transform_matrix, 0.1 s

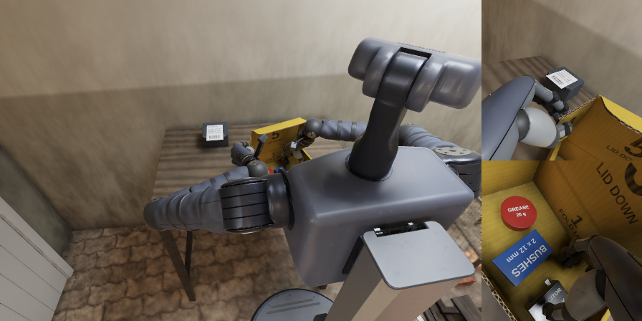R 534 -53 27, -21 -14 -97, 79 56 -25, 64, tips 15 8 124, 24 89 125, 6 86 125, -10 40 66, -21 39 60. L 520 143 173, 72 -47 -51, -58 -81 -8, 2, tips 15 -38 124, 23 -56 127, 6 -55 125, -10 -42 56, -22 -42 51. Base. Camera -277 274 873, 72 -9 -69, -16 -99 -4
right matrix: -0.578 0.790 -0.206 0.534 0.816 0.559 -0.144 -0.053 0.001 -0.251 -0.968 0.027; gripper: 0.064; thumb: 0.015 0.008 0.124; index: 0.024 0.089 0.125; middle: 0.006 0.086 0.125; ring: -0.010 0.040 0.066; little: -0.021 0.039 0.060
left matrix: 0.373 -0.581 0.723 0.520 -0.355 -0.810 -0.467 0.143 0.857 -0.082 -0.508 0.173; gripper: 0.002; thumb: 0.015 -0.038 0.124; index: 0.023 -0.056 0.127; middle: 0.006 -0.055 0.125; ring: -0.010 -0.042 0.056; little: -0.022 -0.042 0.051
base: 0.000 0.000 0.000

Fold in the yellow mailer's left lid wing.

right matrix: -0.578 0.789 -0.207 0.532 0.816 0.559 -0.146 -0.056 0.000 -0.253 -0.967 0.010; gripper: 0.049; thumb: 0.019 0.026 0.123; index: 0.024 0.086 0.126
left matrix: 0.376 -0.583 0.720 0.521 -0.352 -0.809 -0.471 0.128 0.857 -0.076 -0.509 0.171; thumb: 0.014 -0.037 0.124; index: 0.022 -0.054 0.125; middle: 0.006 -0.057 0.125; little: -0.022 -0.041 0.051
